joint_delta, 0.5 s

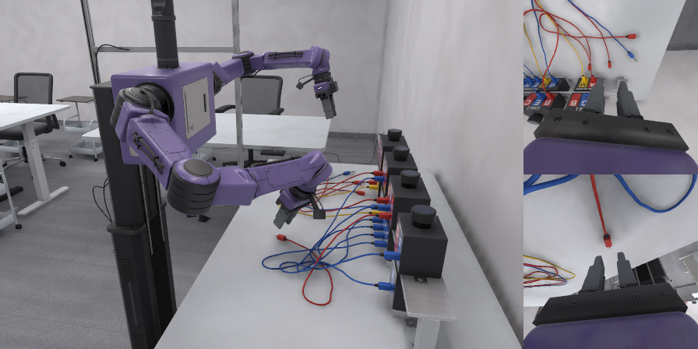R joints 63 44 100 100 -49 -104 -61, 406 -115 917, -40 26 -88, -55 -83 1, 26. L joints 129 79 59 109 -57 -94 43, 506 379 1114, 28 -7 -96, 25 97 0, 26. Torso joints 827. Base. Camera 559 -1087 1446, -20 91 -37, 98 21 -1

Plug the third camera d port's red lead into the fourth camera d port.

R450480499460434544452500 L500501500500500499500500 B500500500
